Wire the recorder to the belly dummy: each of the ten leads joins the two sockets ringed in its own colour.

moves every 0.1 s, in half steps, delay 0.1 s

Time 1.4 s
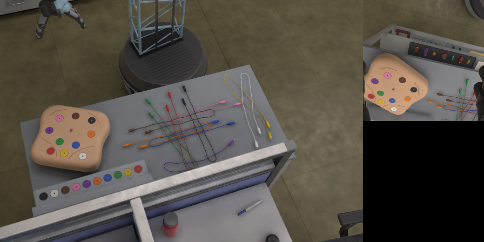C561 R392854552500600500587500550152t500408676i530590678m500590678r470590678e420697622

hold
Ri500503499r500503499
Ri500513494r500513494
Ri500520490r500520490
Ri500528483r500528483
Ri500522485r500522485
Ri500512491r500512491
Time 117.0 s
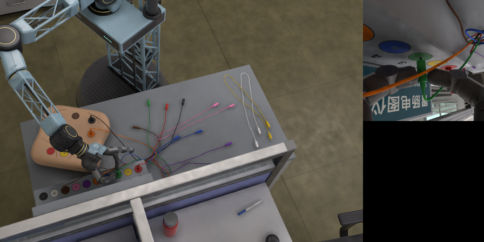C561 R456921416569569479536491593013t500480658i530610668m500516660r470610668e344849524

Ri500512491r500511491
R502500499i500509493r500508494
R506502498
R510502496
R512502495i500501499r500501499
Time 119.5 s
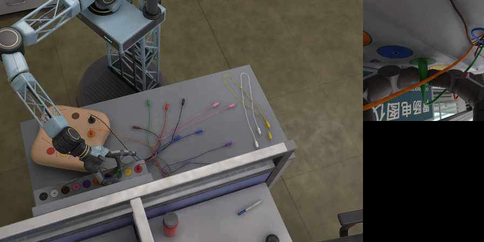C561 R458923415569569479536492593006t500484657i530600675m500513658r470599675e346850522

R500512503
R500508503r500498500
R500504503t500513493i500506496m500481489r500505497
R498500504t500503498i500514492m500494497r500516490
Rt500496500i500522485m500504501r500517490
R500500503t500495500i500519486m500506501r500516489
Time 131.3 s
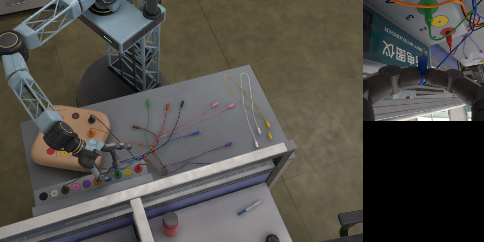C561 R454902411570570488526491596004t500484658i530595676m500511661r470595676e349860520

R489572496e501558504
R494562502e500536503
R496552501
R497530500
R497510503
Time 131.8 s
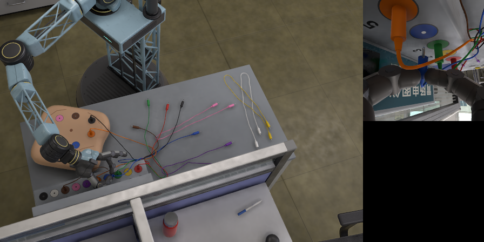C561 R452916410572568489523492597004t500484658i530595676m500511661r470595676e349869520

R498500501
hold
hold
R501504502
R503512500
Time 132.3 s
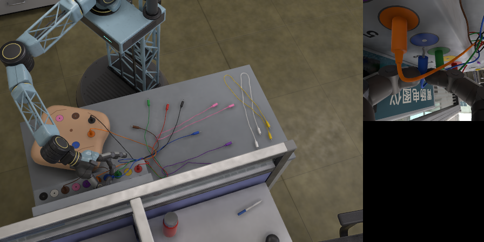C561 R452918410572569489523492597004t500484658i530595676m500511661r470595676e349869521

R503516500
R497514503
R495508504
hold
hold
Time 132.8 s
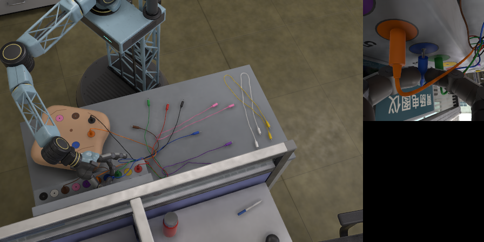C561 R452921410572568489523492597004t500484658i530595676m500511661r470595676e349871521

R494500502
R490498504t500511494m500483490
R485496505t500510494m500484490
R481494506m500485491
R477494507t500509495m500486492
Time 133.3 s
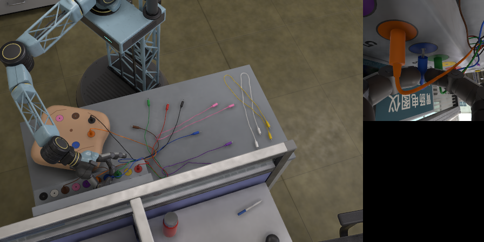C561 R451920411572568489523492597004t500484659i530595676m500511661r470595676e348870522

R478494508501500502500
R481498509
R485500507
R490500504m500489494
hold
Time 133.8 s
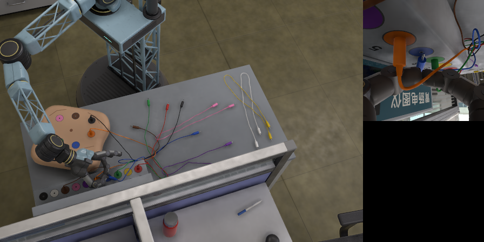C561 R446919413572569489523491597000t500488657i530595676m500506658r470595676e345869524

hold
hold
hold
R500498500
R503486500
R504472499m500492496
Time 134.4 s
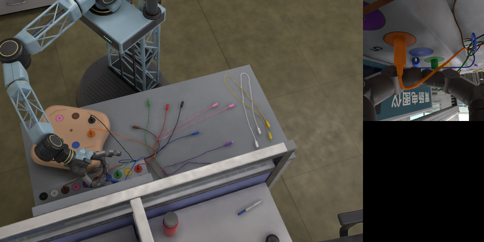C561 R446919412572569489523491597000t500488657i530595676m500506658r470595676e345869524

R511456498
R516452494500502503500
R516464494504510510500
R512482495507520520500
R509492498509524526500t500501498i500508496m500498498r500508496e512418490
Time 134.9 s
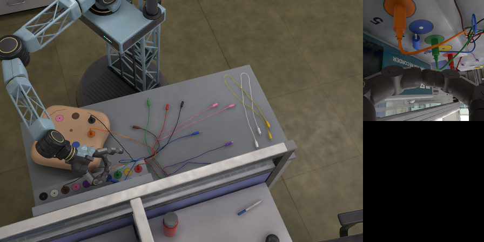C561 R449910411568572487528491596000t500488657i530595676m500506658r470595676e347857522

R510494496511526528500t500492500i500517491m500510501r500517491
R510496496512526526500t500486502i500522487m500518502r500528482
R510494496514526525500i500519487
R510494496514524525500t500492501i500514489r500512491
R510496494515524524500i500509492r500505495
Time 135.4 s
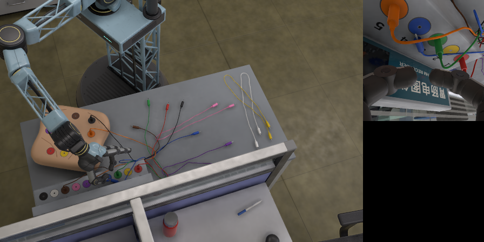C561 R451909410546587482551491586022t500476658i530618663m500522660r470621660e355836517

R513498494518526524500m500501500
R512498495518526524500r500503497e566452467
R512498495520526523500
R509500495521526521500
R509500495521526521500
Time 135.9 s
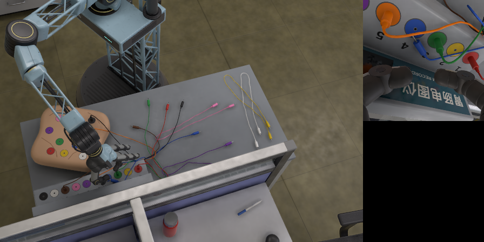C561 R453909409524596489570490570027t500474658i530624657m500524660r470622660e372824509

R509502495521524519500r500504496
R509502495521524519500
R507508496522522516500
R510526496513514510500r500503497
R507544496
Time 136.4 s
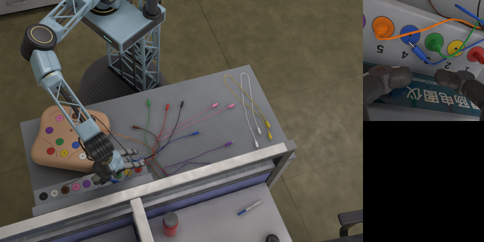C561 R454909408509600503584491554027t500474658i530624657m500524660r470622660e387822503

R503548497r500503497e505530490
R503536500e499524493
R501520502
Rr500503497
R500500500
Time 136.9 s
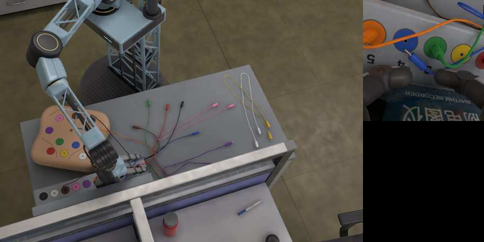C561 R456919408508600505585491552027t500474658i530625657m500524660r470621660e389828500

hold
R500500500r500503497
R498508501500502500500
R497516503r500503497
R497524503500502500500r500503497
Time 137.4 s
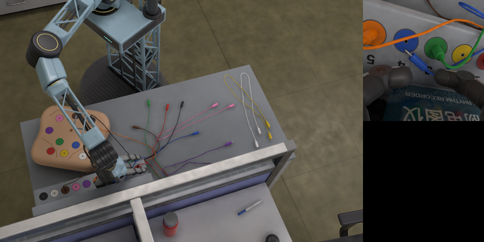C561 R456920408508600505586491551027t500474658i530625657m500524660r470619662e389828500

R496526501r500503497
R497524500r500507494
R498520501
Rr500508493
Rr500503497
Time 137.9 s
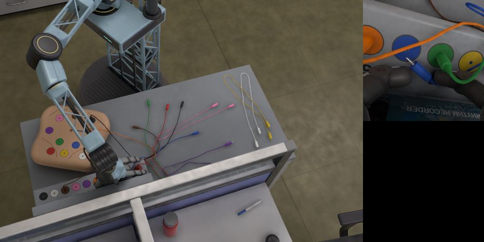C561 R455925408508600504586491550026t500474657i530625657m500524660r470623659e389830500

hold
Rt500503501m500496500
Rt500504501m500495500
Rm500495500
Rt500503501m500495500
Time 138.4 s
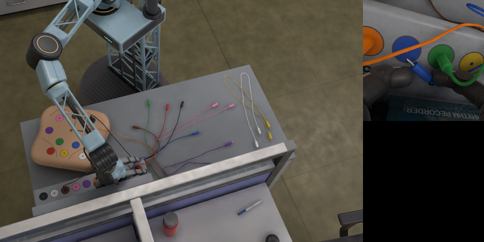C561 R455925408508600504586491550020t500477658i530625657m500520660r470625657e389830500

Rt500503500m500495500
Rt500503500m500500499
Rt500499500m500499499
Rt500500499i500498502m500496498r500497502
Rt500500499i500495504m500494498r500493506
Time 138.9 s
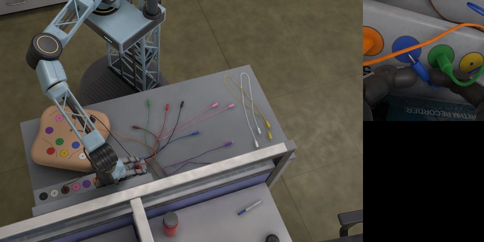C561 R455926408508600504586491550015t500480657i530625657m500518660r470624657e389830500

Rt500501499i500493506r500493506
R500502500t500502500i500492506r500492506
Rt500503500i500493506m500496499r500492506
Ri500492506r500492506
Ri500492505m500496499r500492505
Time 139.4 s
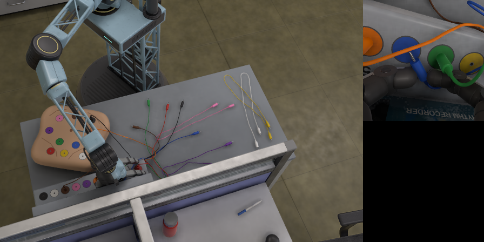C561 R455926408508600504586491550011t500480657i530616664m500514659r470615665e389830500

Rt500503499i500492505r500492505
Ri500492505m500495498r500492505
Ri500492505r500492505
Ri500492505m500495498r500492504
Rt500503499i500492505r500494503
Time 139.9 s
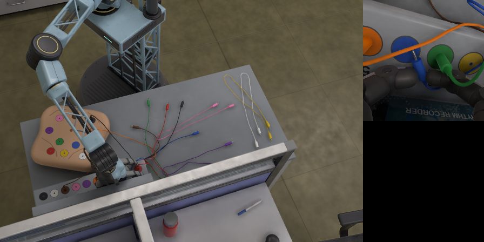C561 R455926408508600505586491551008t500481657i530606670m500512659r470604672e389831500

Ri500492504m500495498r500494503
Ri500492504r500494503
Rt500504499r500494503
Ri500492504
Ri500492504r500494503
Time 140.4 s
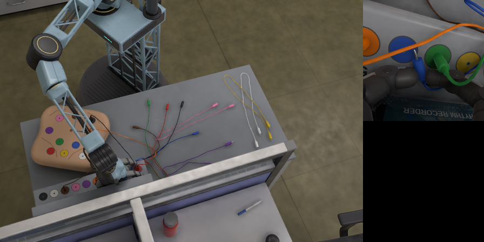C561 R455926408509599505586489550007t500482657i530603672m500512659r470601673e389831500

hold
hold
hold
R497504500498500504500
hold
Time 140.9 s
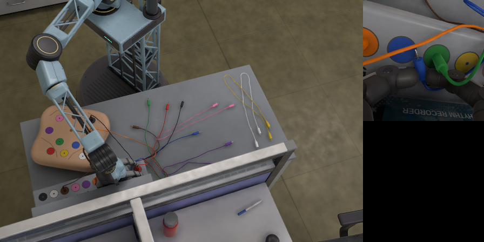C561 R455925408509599506586489550007t500482657i530602673m500512659r470600674e389831500

hold
hold
hold
hold
hold
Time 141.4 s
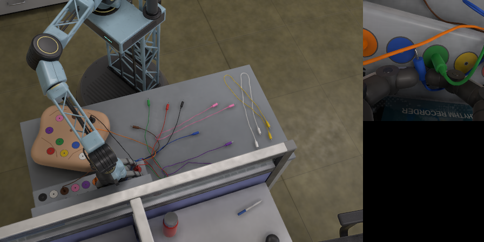C561 R455925408509599506586489550007t500482657i530600673m500512659r470599674e389831500

hold
hold
hold
hold
hold
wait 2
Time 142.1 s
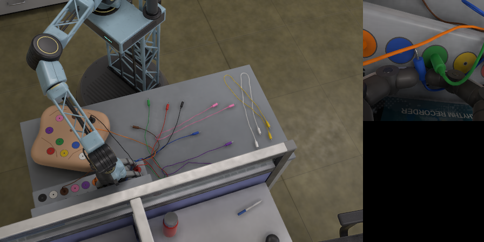C561 R455925408509599506586489550007t500482657i530599674m500512659r470598675e389831500

hold
hold
hold
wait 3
R498506501
hold
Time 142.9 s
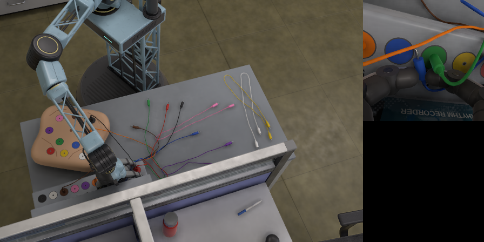C561 R455925408509599506586489550007t500482657i530598674m500512659r470598675e389831500

hold
hold
hold
hold
hold
hold
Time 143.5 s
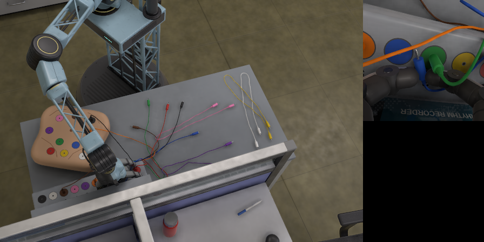C561 R455925408509599506586489550007t500482657i530598675m500512659r470597675e389831500

hold
hold
hold
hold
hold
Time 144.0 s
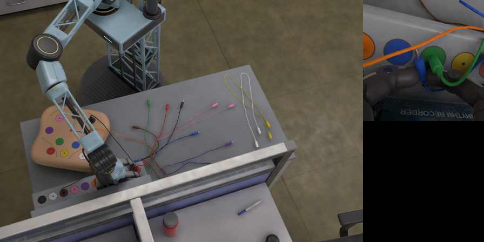C561 R455925408509599506586489550007t500482657i530597675m500512659r470597675e389831500

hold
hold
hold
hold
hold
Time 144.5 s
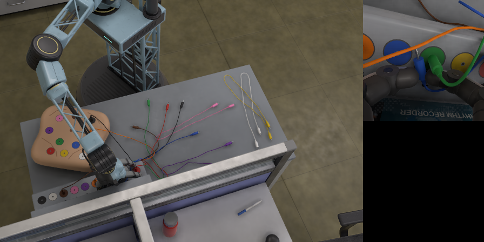C561 R455925408509599506586489550007t500482657i530597675m500512659r470597675e389831500

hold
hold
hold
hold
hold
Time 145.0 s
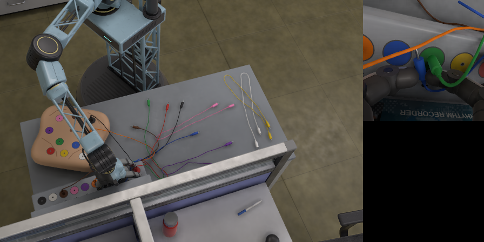C561 R455925408509599506586489550007t500482657i530597675m500512659r470597676e389831500

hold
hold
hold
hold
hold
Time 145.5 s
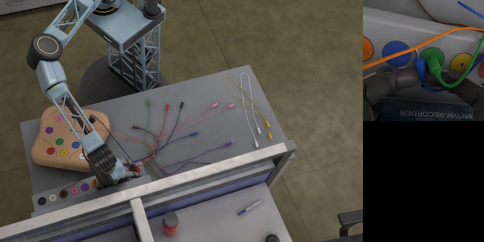C561 R455925408509599506586489550007t500482657i530597675m500512659r470596676e389831500

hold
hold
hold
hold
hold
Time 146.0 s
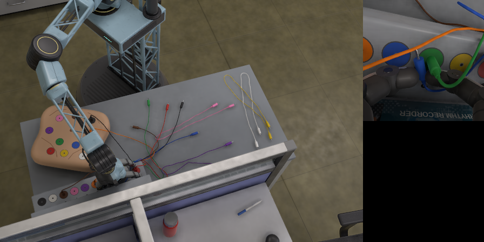C561 R455925408510599506586489550007t500482657i530596675m500512659r470596676e389831500

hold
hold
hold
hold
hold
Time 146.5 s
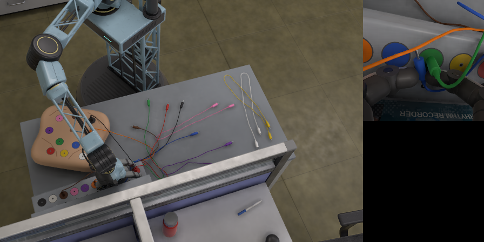C561 R455925408510599506586489550007t500482657i530596675m500512659r470596676e389831500

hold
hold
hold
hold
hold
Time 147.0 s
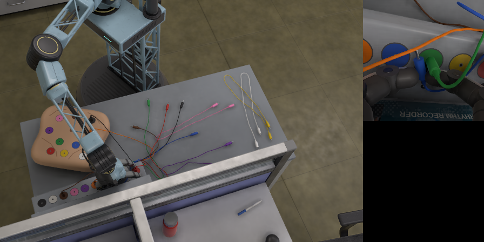C561 R455925408510599506586489550007t500482657i530596675m500512659r470596676e389831500

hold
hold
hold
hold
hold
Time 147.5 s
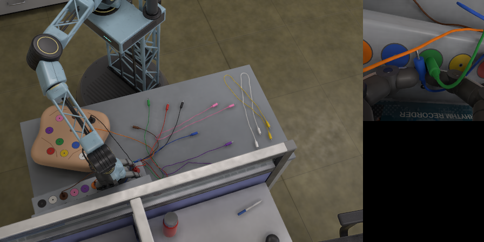C561 R455925408510599506586489550007t500482657i530596676m500512659r470596676e389831500

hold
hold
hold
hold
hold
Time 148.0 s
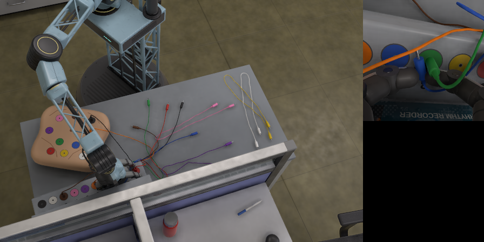C561 R455925408510599506586489550007t500482657i530596676m500512659r470596676e389831499

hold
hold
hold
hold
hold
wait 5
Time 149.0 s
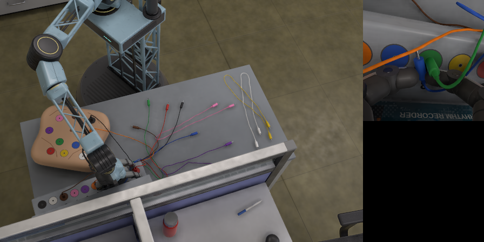C561 R455925408509599506586489550007t500482657i530596676m500512659r470596676e389831499

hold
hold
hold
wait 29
R501498504t500505498i500501500m500493497r500501499
R501486504t500508496i500504498m500487493r500503498
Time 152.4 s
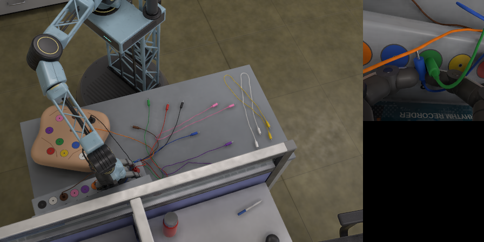C561 R455925408509599506586489550006t500482657i530596676m500512660r470596676e389831499

R501472504t500512494i500502499m500482489r500502499e497482505
R500460503497500503500i500499500m500482489r500501500
R500454503r500498501
R500454503i500498501
R498460501i500498501r500497501
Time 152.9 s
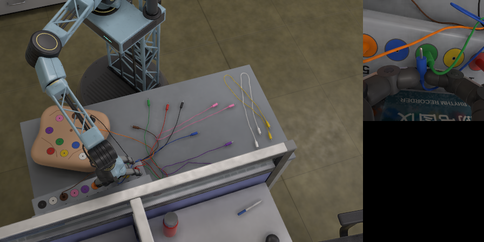C561 R455916408508600505586491550004t500483657i530596675m500511660r470596676e389826501

R500472500
R500482500t500512493m500481488
hold
hold
hold
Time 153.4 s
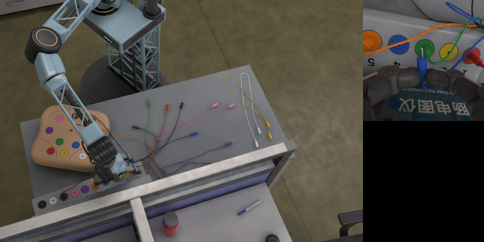C561 R455912408508600505586491550004t500484657i530595676m500511660r470595676e389823501

hold
R500500500
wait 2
R498498501495494497500
R497496500489488494500
R493494501484482490500
R493494501480476486500e439510524
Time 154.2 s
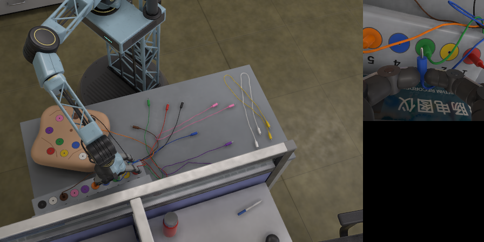C561 R455912408510599500583491555004t500484657i530595676m500511660r470595676e384823504

R493494501480474483500
R492494499480474480500
R494494500480474480500
R496494501482474479500
R493494501483474477500
